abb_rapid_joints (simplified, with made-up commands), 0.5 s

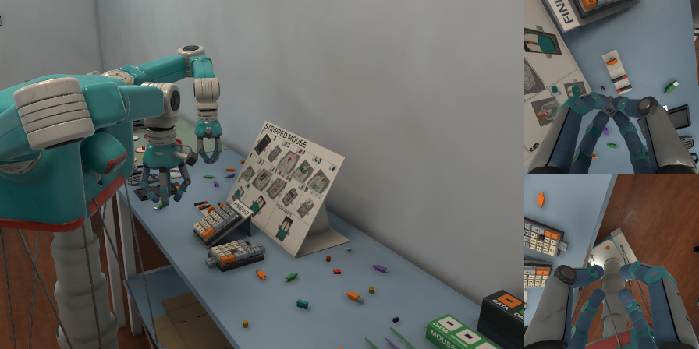R joints 105 66 -83 129 -71 81 69, 336 -185 262, 1 -1 -100, -97 -24 -1, 29, tips 0 -21 123, 22 0 123, 0 21 123, -21 0 123. L joints 79 80 -73 137 -85 81 -48, 325 273 188, 1 0 -100, -52 -85 0, 11, tips 0 11 123, 13 0 123, 0 -13 122, -11 0 123. Torso joints 437. Base. Camera 660 -1132 702, -11 92 -37, 99 12 1
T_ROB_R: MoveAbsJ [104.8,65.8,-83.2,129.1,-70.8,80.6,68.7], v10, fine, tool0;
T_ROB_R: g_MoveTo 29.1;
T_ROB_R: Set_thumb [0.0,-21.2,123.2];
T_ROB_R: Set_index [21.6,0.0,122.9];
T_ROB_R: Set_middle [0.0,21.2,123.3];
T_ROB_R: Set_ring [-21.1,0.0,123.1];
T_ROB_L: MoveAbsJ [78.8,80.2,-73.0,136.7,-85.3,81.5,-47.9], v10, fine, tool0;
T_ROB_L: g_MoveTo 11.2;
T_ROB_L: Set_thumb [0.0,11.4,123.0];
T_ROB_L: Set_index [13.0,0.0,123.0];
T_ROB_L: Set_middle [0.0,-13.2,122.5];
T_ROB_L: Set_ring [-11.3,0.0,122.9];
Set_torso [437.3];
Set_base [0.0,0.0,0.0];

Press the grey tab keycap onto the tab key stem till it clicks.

T_ROB_R: MoveAbsJ [104.6,65.8,-83.3,129.1,-70.9,80.5,68.7], v10, fine, tool0;
T_ROB_R: Set_thumb [0.0,-20.8,123.2];
T_ROB_R: Set_index [21.3,0.0,122.8];
T_ROB_R: Set_middle [0.0,21.9,122.9];
T_ROB_R: Set_ring [-21.0,0.0,123.1];
T_ROB_L: MoveAbsJ [82.9,54.7,-76.7,119.0,-89.5,83.0,-49.2], v300, fine, tool0;
T_ROB_L: g_MoveTo 0.0;
T_ROB_L: Set_thumb [0.0,5.2,120.1];
T_ROB_L: Set_index [2.9,1.0,118.0];
T_ROB_L: Set_middle [0.0,-4.7,118.0];
T_ROB_L: Set_ring [-0.5,1.0,117.1];
Set_torso [438.4];
